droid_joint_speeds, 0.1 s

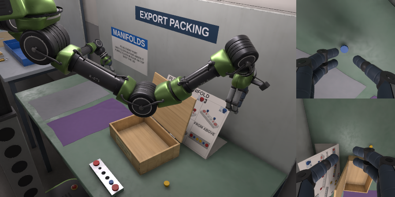R joints 52 56 75 34 -103 139, 534 -700 406, 0 0 -100, -100 -8 0, 26, tips 0 -22 146, 12 21 147, -12 20 146. L joints 23 36 54 40 -85 95, 666 390 72, 0 0 -100, 50 -87 0, 26, tips 0 22 145, 12 -21 146, -12 -21 147. Torso joints 693. Base. Camera -158 -1000 871, 56 63 -54, 75 -66 1

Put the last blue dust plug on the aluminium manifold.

[0.00, 0.00, 0.00, 0.00, 0.00, 0.00, 0.80, 0.000, 0.000, 0.000, 0.000, 0.000, 0.000, 0.000, 0.000, 0.000, 0.01, 0.07, -0.43, 0.03, 0.26, -0.24, 0.79, 0.000, 0.000, 0.000, 0.000, 0.000, 0.000, 0.000, 0.000, 0.000, 0.000, 0.000, 0.000, 0.00]
